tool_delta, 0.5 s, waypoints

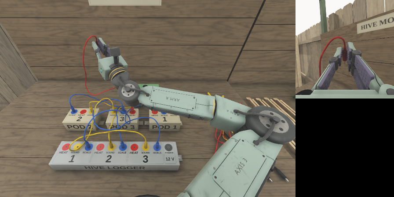R -189 165 508, -55 -37 74, 78 6 62, 11. Base. Head 0 40. Camera 501, 0 64 77, 100 0 0

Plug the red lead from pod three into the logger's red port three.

R462490516467476493489 B500500500
